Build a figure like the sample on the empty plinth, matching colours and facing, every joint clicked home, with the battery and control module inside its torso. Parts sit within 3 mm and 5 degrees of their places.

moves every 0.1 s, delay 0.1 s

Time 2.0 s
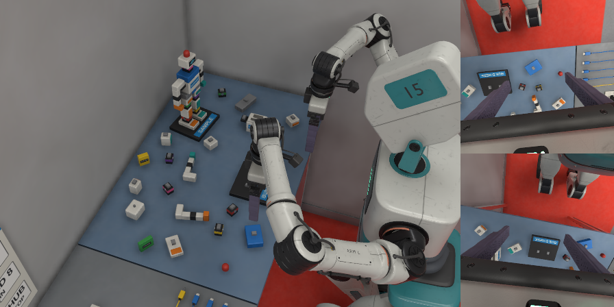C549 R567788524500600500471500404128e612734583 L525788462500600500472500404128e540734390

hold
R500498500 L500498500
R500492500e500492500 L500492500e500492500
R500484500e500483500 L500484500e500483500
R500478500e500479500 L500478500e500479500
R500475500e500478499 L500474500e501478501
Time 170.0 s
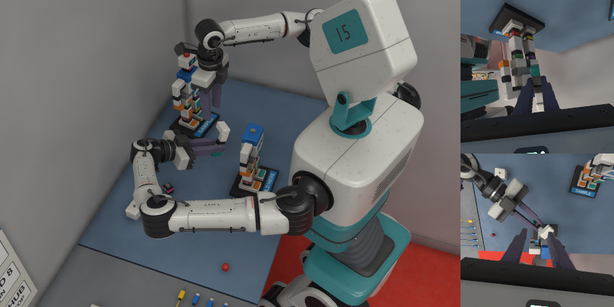C549 R490761520500600500544500590048e560706545 L497796521582533547450500586018e463752420

L499491499506484493500
L499491499506484493500
L499491498506484493500
L498491498507484494500
L498491498507483495500
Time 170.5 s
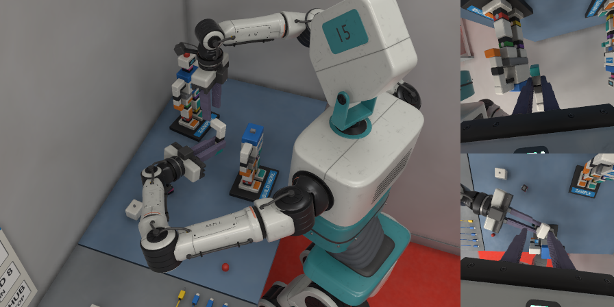C549 R490761520500600500544500590048e560706545 L497791520566516574425500567018e467756401

L499490499508483495500
L499491498508485495500
L499495498505491497500
hold
L500500501
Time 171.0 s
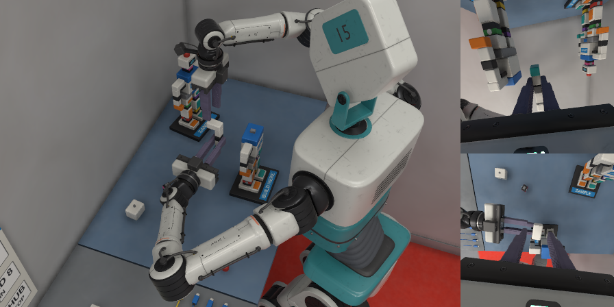C549 R490761519500600500544500590048e560706545 L496787519544500590410500544018e473761388

hold
R500501500 L500500500
R501509500
R501518500
R500522500
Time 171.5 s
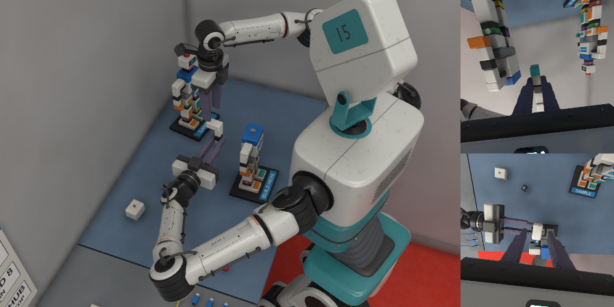C549 R490763519500600500543500590048e560706546 L496787519544500590410500544018e473761388

R500521500
R500517500
R500512500
R500506500
R501502500
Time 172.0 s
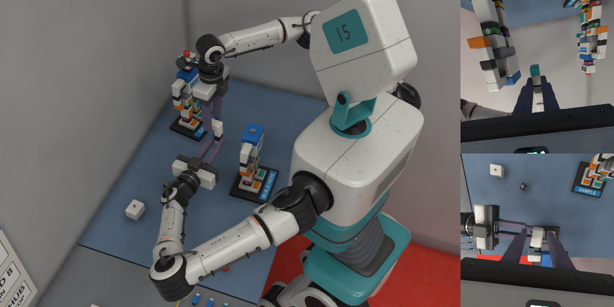C549 R490773520500600500544500590048e559710549 L496787519544500590410500544018e473761388

hold
R500500500
R500500500500500499460
R500500500500500499460
R500500500500500500460
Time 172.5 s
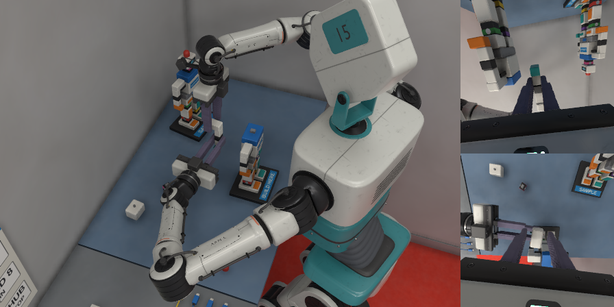C549 R490773520500600500544500590048e559710549 L496787519544500590410500544018e473761388

hold
R500499500500500500473
hold
hold
R500500500
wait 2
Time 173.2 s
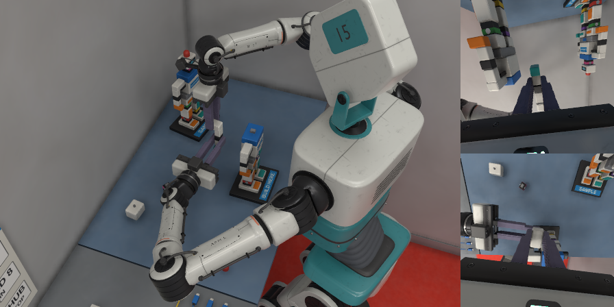C549 R490773520501600500544500590026e559710549 L496787519544500590410500544018e473761388

hold
hold
L500500500500500500528
hold
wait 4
L497500494
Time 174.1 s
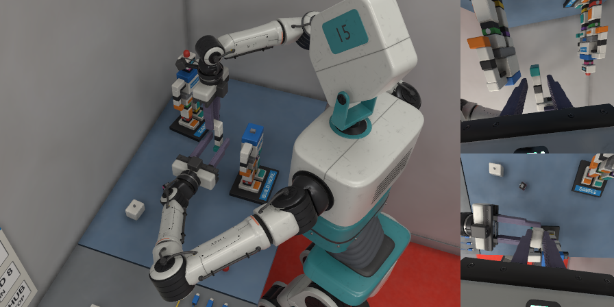C549 R490773520501600500544500590026e559710549 L496787519544500590410500544046e473761388

L493500484
L492501481498504502500
L493504485494510504500
L494507490491513505500
L494510492490514506500
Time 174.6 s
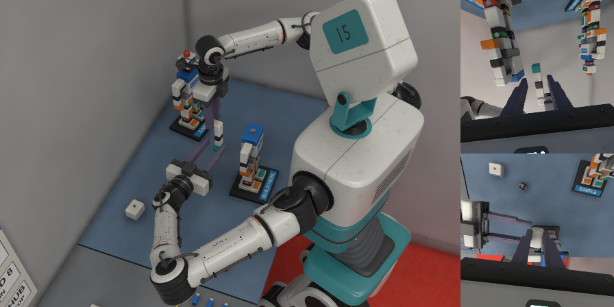C549 R490773519501600500544500590026e559710549 L493788513550505587413499550046e474757386

L493512494490514507500
L493512496491514508500
L493512497492514508500
L492513498492514508500
R502500503500496500500 L491513498492514509500
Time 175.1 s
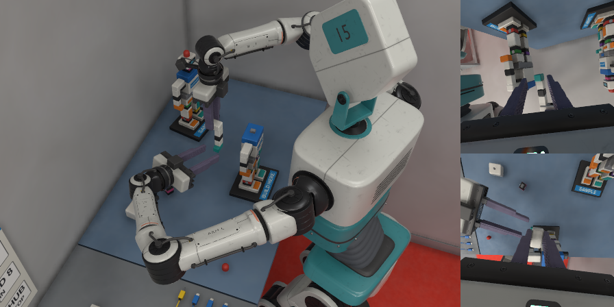C549 R490773520501600500544500590026e559710549 L489794509568527568430500571046e468754396

R507502510500488500500 L491513499493514509500
R510503515500483500500 L492513500494514509500
R510503518500482500500 L492513500494515510500
R509504518500482500500 L491513499494514510500
R508505518500482500500 L490513499495514511500
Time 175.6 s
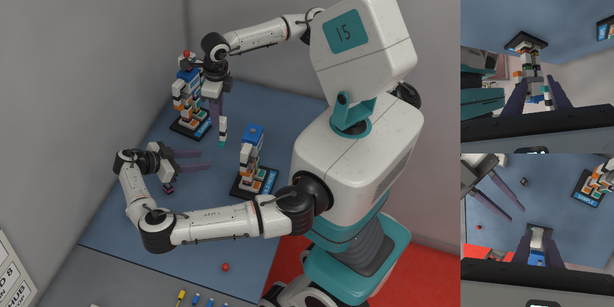C549 R494774526500600500522499598026e563711555 L484801508578547542452500588046e464751415

R507505519500482500500 L490513500496514511500
R508505519500482500500 L489513501497514511500
R509505518500482500500 L489513500497514511500
R510505517500482499500 L489512500497514511500
R511506516500482499500 L489512501498514512500
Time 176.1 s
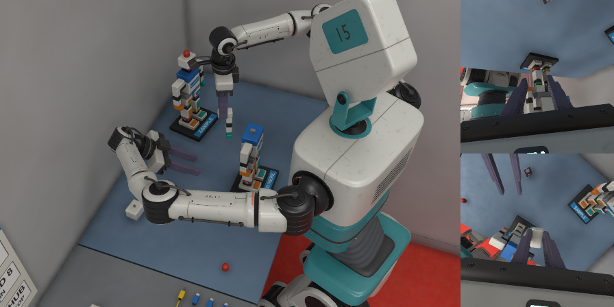C549 R498777536499600500487500599026e568714564 L478808508574565517478500597046e464749433

R512506515500482500500 L488512501499514512500
R514506512500482500500 L487512501500514511500
R516505510500482500500 L487512502500514511500
R517505507500482500500 L488512502500514512500
R519505503500482500500 L488512502501514512500
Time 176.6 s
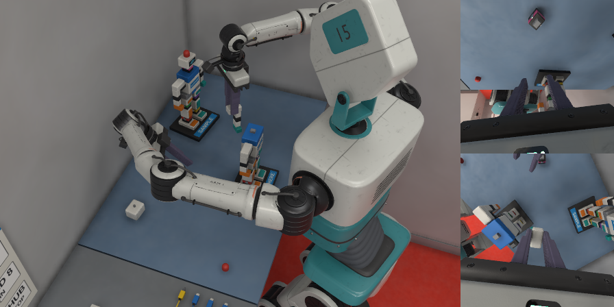C549 R505780543499600500453499589026e575717572 L471815509561580497505500600046e467747447

R519505499500482499500 L487512502502514512500
R519504496500482499500e513500508 L486511503503514511500
R519504494500482499500 L486511503504514511500
R518504492499483500500 L487512503504514511500
R517504490499483500500 L487511504504514511500
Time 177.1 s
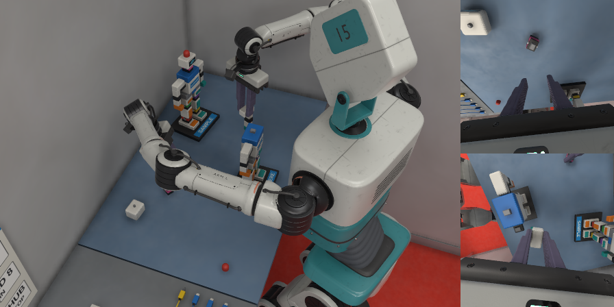C549 R516783543499600500426499567026e583718577 L464821510539591487532500595046e469745452

R516503489500482499500 L487511504505514510500e500493499
R514504488500482499500 L487510504506514510500
R512506489500482500500 L487510503506514510500
R509506492500486500500 L489511504506514509500
L489511504507513509500
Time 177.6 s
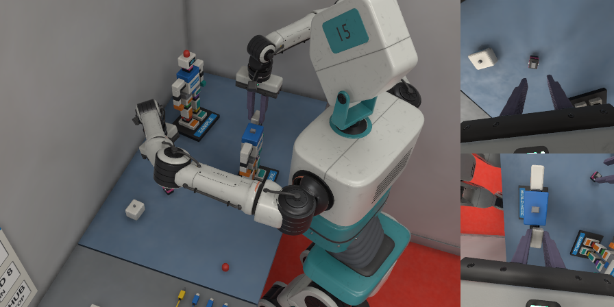C549 R524786537499600500407499538026e587720580 L457828512517598488557500582046e469742451

L489510503508513509500
R500500500 L491510503508514508500
L495508503507511506500
hold
hold
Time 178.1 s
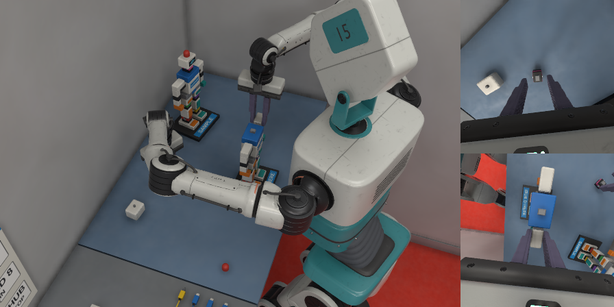C549 R525786536500600500405500533026e587721580 L452833514500600499575500566046e466741445

hold
R499503500 L501510498499502499500
R499507500499499500500 L502519497499503499500
R499511501 L502523498
R500512501500500500500 L501521500
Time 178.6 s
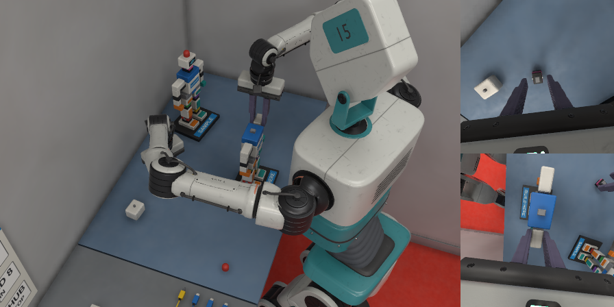C549 R525788536500600499405500532026e586722580 L452837513501600499577500564046e466744445

R500512500 L500517500
R501512500 L500512500
R501513500500500499500 L500507501
hold
hold
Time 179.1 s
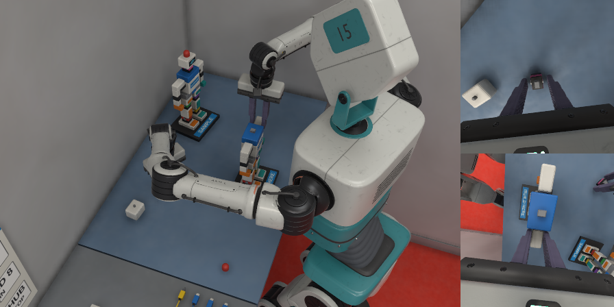C549 R525790536499600500405499532026e586723581 L453845513501600499577500563046e467748446

L499500500
hold
hold
R500505500
R500500500
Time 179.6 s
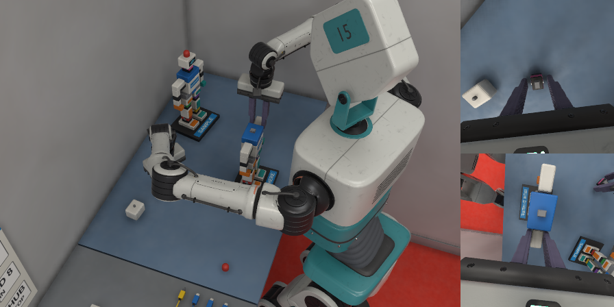C549 R525790536500600500405500532026e586723581 L453845513500600499577500563046e467748446

R500498500
hold
hold
hold
R500499500499500500540 L500500500500500500460
R500498500499500500540 L500500500500500500460
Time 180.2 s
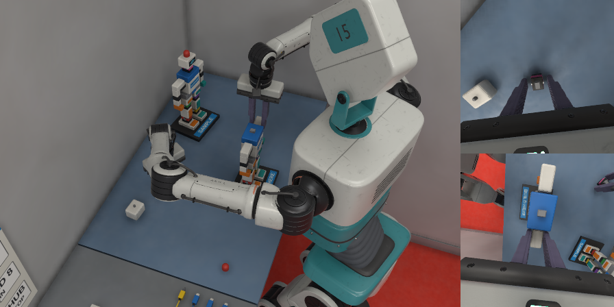C549 R525790536500600500405500532026e586723580 L452845513501600499577500563046e467748446

R501498500500500500540 L500501500500500500460
R500498500500500500540
R500499500499500500540
R500501500499500500540 L500500500500500500475
R500501500500500500540
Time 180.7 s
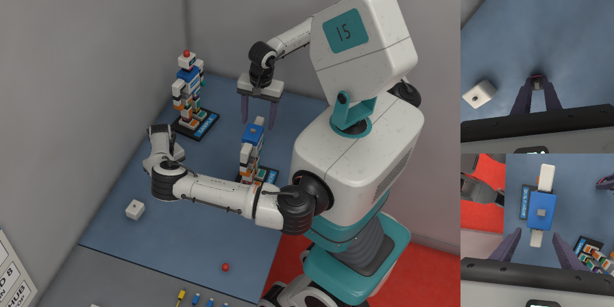C549 R525790536500600499405500532084e586723580 L452845513501600499577500563023e467748446

R500501500500500500534
hold
R501500500
R501498500 L500498500
R500489500 L501487501500499500500
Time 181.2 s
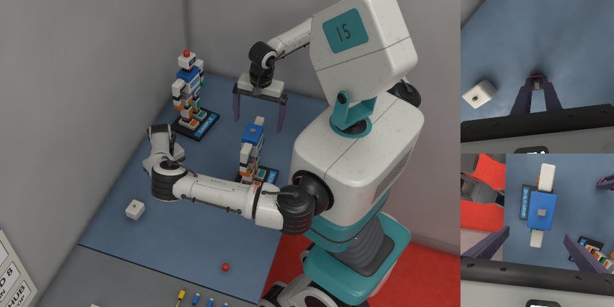C549 R525790536500600499405500532128e586723581 L452845513501600499577500563023e467748446

R500480503 L503473502500498500500
R504477512 L509461503500495500500
R507479524 L516455505500493500500
R510483537e525496508 L522454508500492500500e502471500
R512489546e529500510 L526455509499492499500
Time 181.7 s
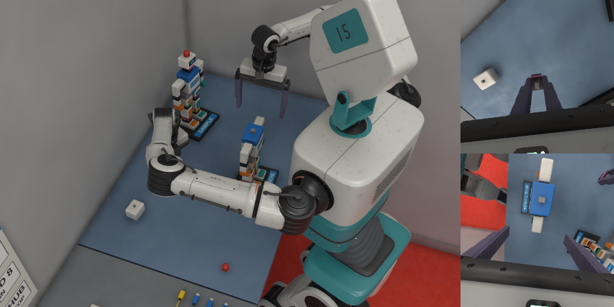C549 R527779544500600499405500532128e591720582 L457827515500600500572500570023e466739444

R513495550e529505510 L530456508499492499500
R513499551 L532458508499492499500
R512500548 L534460508499492500500
R511501543 L535461508500492500500
R509501534 L537463507500492499500
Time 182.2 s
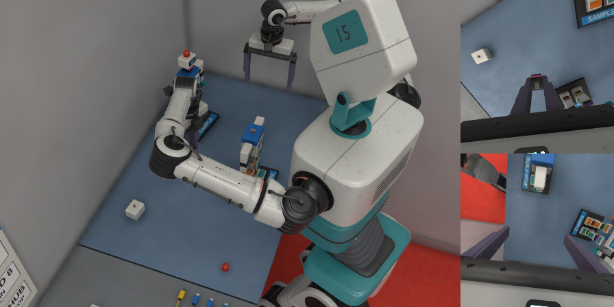C549 R534777571500600499405500532128e606722587 L475803520500600500560500580023e469725446

R506500524 L539466506500492499500
R503499512 L541468506499492500500
L543469505499492499500
R500500501 L545472504500492499500
L546476502500492500500
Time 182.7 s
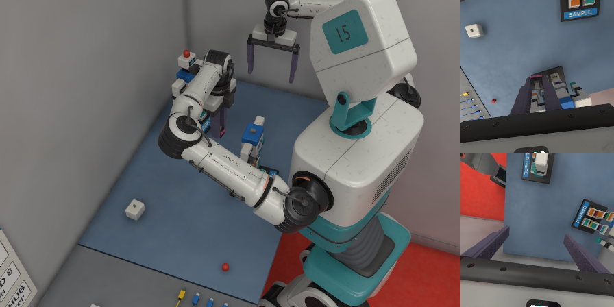C549 R536777580500600499405500532128e610724588 L497785523500600499546500589023e475713451

L546481501500492500500e517480511
L543488500500493499500e516483510
L533497498500495499500
L521503498500496499500
L510503499500497499500
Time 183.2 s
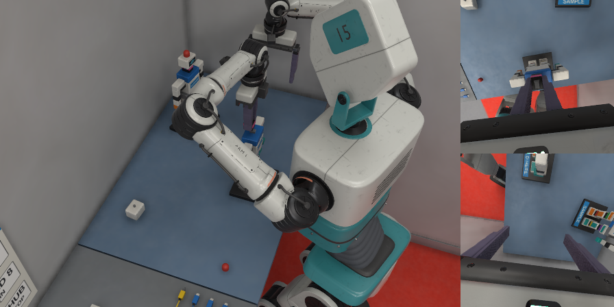C549 R536777580500600499405500532128e610724588 L519778523500600500535500594023e484704457

L503501500
hold
hold
L500504500
L501508500
L501511499
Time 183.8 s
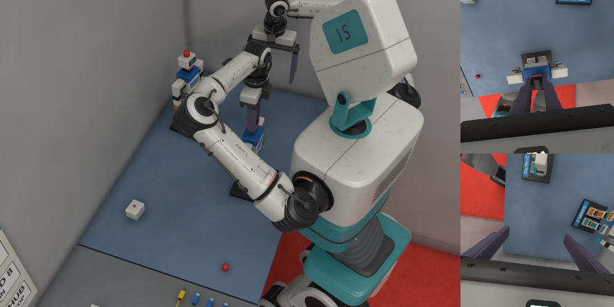C549 R536777580500600499405500532128e610724588 L521779523501600500533500595023e484704458

L501511499
L500511500
L500514500
L500514500
L500514499
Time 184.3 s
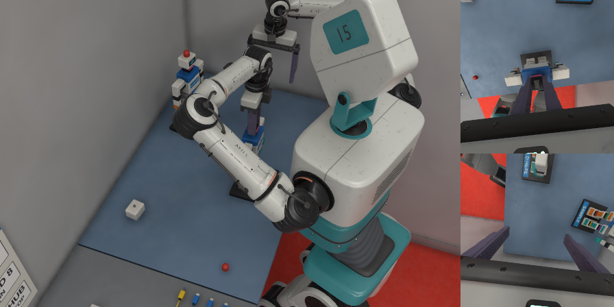C549 R536777579500600500405500532128e610724588 L521782523500600500533500595023e484705459

hold
hold
L500506500
L500499500500500500500
L500498500
hold
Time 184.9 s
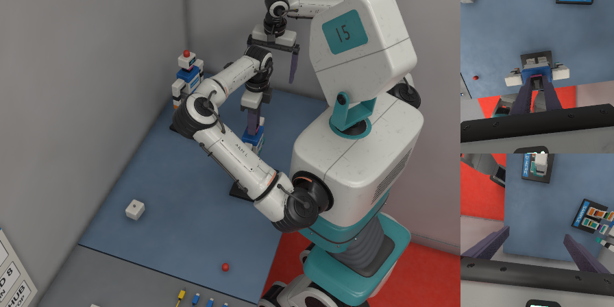C549 R536778580500600499405500532128e610724588 L521782523500600500533500595023e484705458

hold
hold
L500498501500500500540
L500498501500500500540
L501498500500500500540
L501498500501500500540
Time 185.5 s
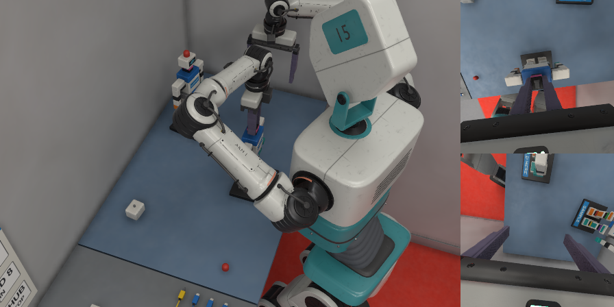C549 R536777580500600499405500532128e610724588 L521782523500600500533500595023e484705459

L500498500501500500540
L499500500500500500526
hold
R500500500
L500499500
L500489500
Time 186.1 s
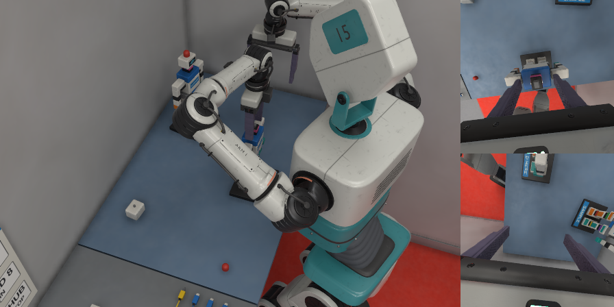C549 R536777580500600499405500532128e610724588 L521782523500600501533499595075e484705458

L500479500
L496479500
L489486500
L477498501500501500500
L466509500
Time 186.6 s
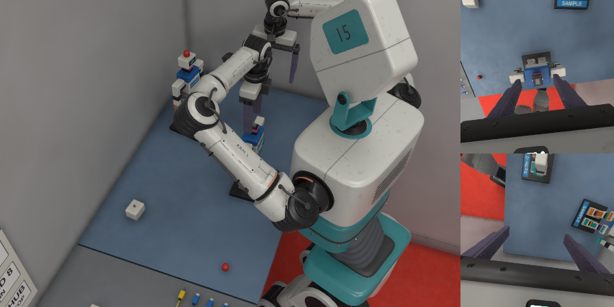C549 R536777580500600499405500532128e610724588 L519773523500600501533499595075e485702456

L458516499499501500500
L454520497499502500500
L454523495
L454524493501501500500
L455524492
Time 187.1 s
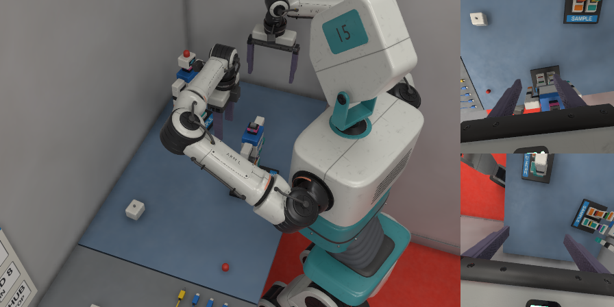C549 R536777580500600499405500532128e610724588 L496782522500600500535500594075e476710450

L456525490500501501500
L457525489500502501500
L457525488
L457526485500501500500e492512487
L458526484500502500500e493512487
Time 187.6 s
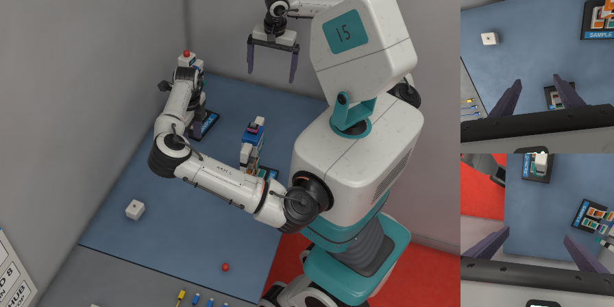C549 R536777580500600499405500532128e610724588 L472796516500600500538499593075e469720441

L459526483500502501500e492517488
L459526482e493517488
L460526481500501501500
L462527479
L463528478500501501500
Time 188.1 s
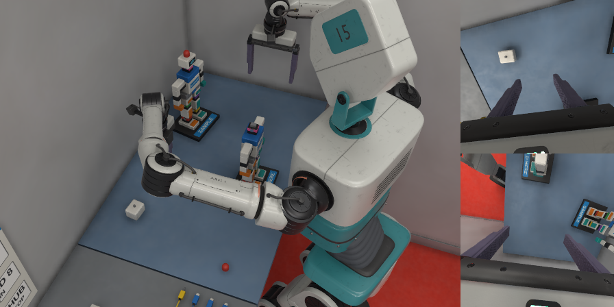C549 R536777580500600499405500532128e610724588 L449811506500600500540500591075e465729434

L464528477500502500500
L467527478
L472526479500501501500
L481522485
L488518490500501501500
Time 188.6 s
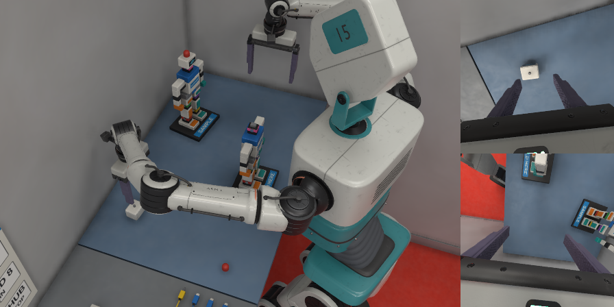C549 R536777580500600499405500532128e610724588 L430826494501600500543500590075e463738430

L494510495
hold
hold
hold
L502511500
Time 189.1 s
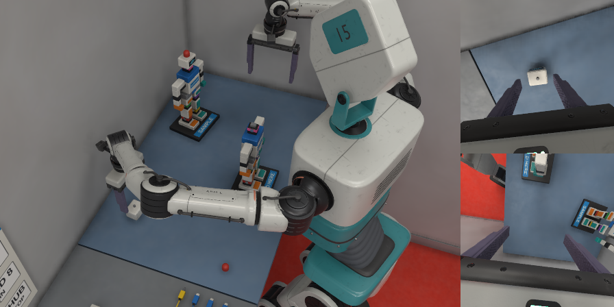C549 R536777580500600499405500532128e610724588 L427831491500600500544500590075e463741429

L504522499
L503527499
L501525500
L500520500
L500514500
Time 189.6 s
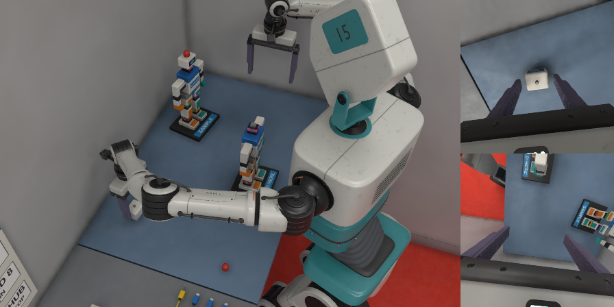C549 R536777580500600499405500532128e610724588 L428841491500600500544500590075e463746430

L500507500
hold
L500500500
hold
L499500500500500500460
L499500500500500500460
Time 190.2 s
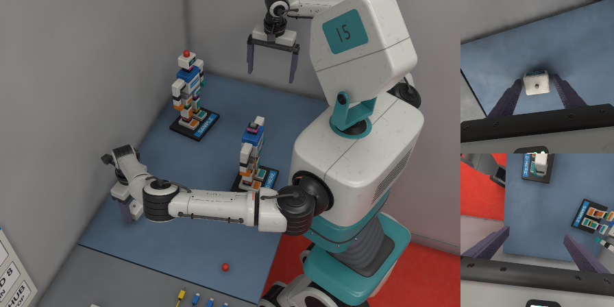C549 R536777580500600499405500532128e610724588 L428845491500600500544500590075e464748431

L500500500500500500460
hold
L500500500500500500460
L500500500500500500490
L500498500500500500490
L501488501500503500490
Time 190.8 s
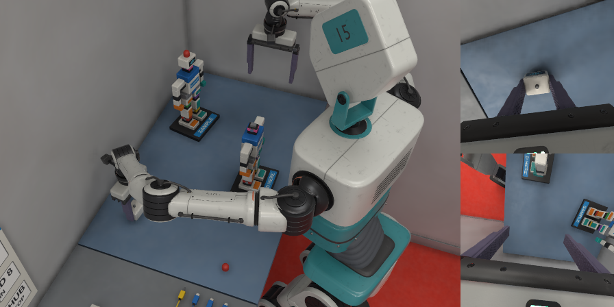C549 R536777580500600499405500532128e610724588 L428845491500600500544500590051e464748431

L502477501500507500500
L505474502500512499500
L508476504500516499500e500485498
L511478506500518500500
L513478507500518500500
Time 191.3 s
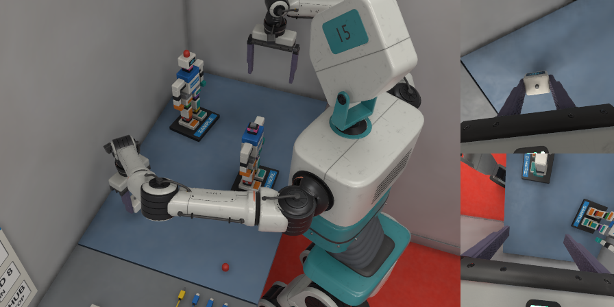C549 R536777580500600499405500532128e610724588 L430835492500600500559500581051e463742429

L515479507500518500500
L516480507500519500500
L517480507499518499500
L517481508499518499500
L518481509500518500500
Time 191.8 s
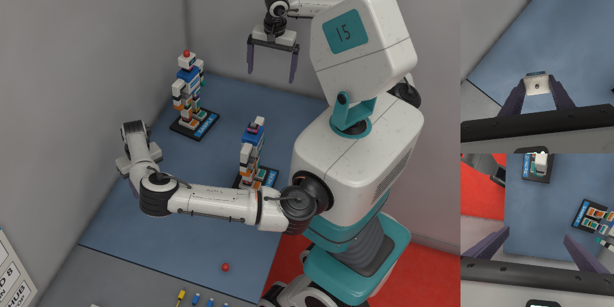C549 R536777580500600499405500532128e610724588 L438823496500600500583500555051e463736428

L518482508500518500500
L519482508500518499500
L519483508500518499500
L519483508500519500500
L520483508500519500500
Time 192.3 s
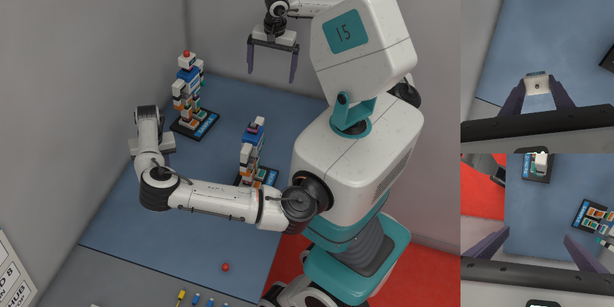C549 R536777580500600499405500532128e610724588 L449813500500600500597500523051e464732428

L520483508500518499500
L520483508500518499500
L521483508500518500500e503489506
L521484508500518500500
L521484508500518500500
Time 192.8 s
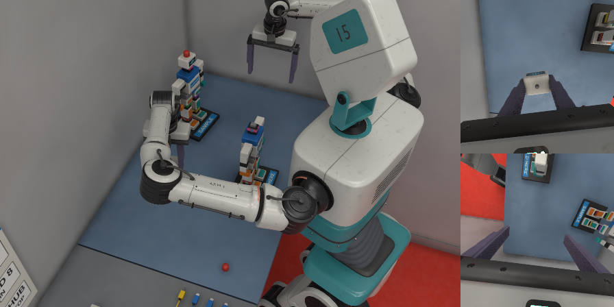C549 R536777580500600499405500532128e610724588 L460804505500600500599500487051e465727430

L520484508500518500500
L521484508500518499500
L521485507499518499500
L521485507499518500500
L522485508500518500500
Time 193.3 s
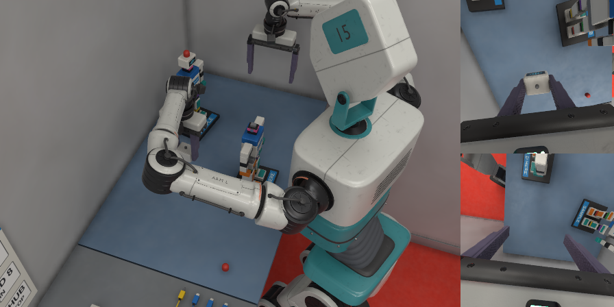C549 R536777580500600499405500532128e610724588 L471795509500600500589500453051e467723434

L522485507500518500500
L522485507500518499500
L522485507500518499500
L522486507500519500500e506491510
L522486507500518500500e506490510
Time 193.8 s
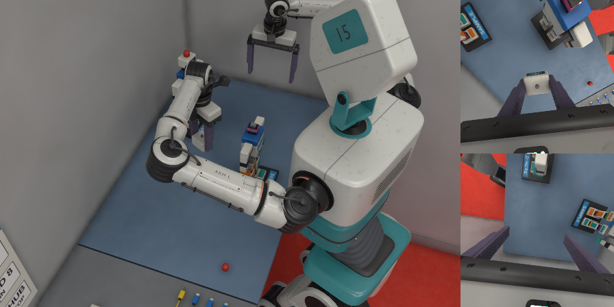C549 R536777580500600499405500532128e610724588 L484786513500600500567500426051e469720440

L522486507500518500500
L523487507500518499500
L523487507500518499500
L522487506500518500500
L523487506500518500500
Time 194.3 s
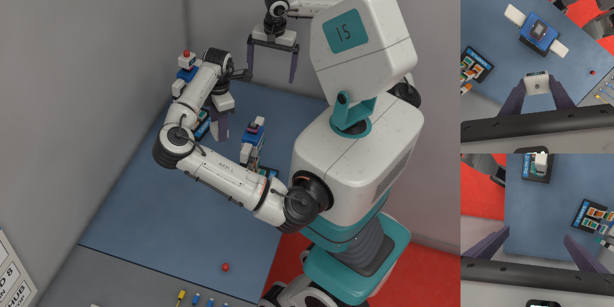C549 R536777580500600499405500532128e610724588 L496779517500600500537500407051e472716446

L524488506500518500500
L523489506500518500500
L523490506500519499500
L523491506500518499500
L524493506500518500500
